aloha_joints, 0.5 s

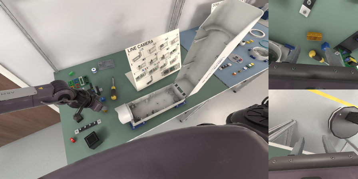R joints 46 134 -96 122 -42 6 48, 107 -541 997, 0 0 -100, -50 86 0, 50. L joints 90 35 -123 105 -36 -13 98, 465 63 930, 22 -31 -93, 82 57 0, 70. Torso joints 858. Base. Head -19 57. Camera 120 -25 1556, 51 -18 -84, -33 -94 0
[1.563, 0.610, -2.143, 1.828, -0.622, -0.219, 1.715, 0.64, 0.809, 2.338, -1.683, 2.128, -0.732, 0.105, 0.846, 0.46, 0.858, 0.000, 0.000, 0.000, -0.334, 0.996]

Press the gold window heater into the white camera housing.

[1.504, 0.594, -2.157, 1.776, -0.575, -0.233, 1.674, 0.64, 0.809, 2.338, -1.682, 2.128, -0.733, 0.104, 0.847, 0.46, 0.858, 0.000, 0.000, 0.000, -0.335, 0.996]
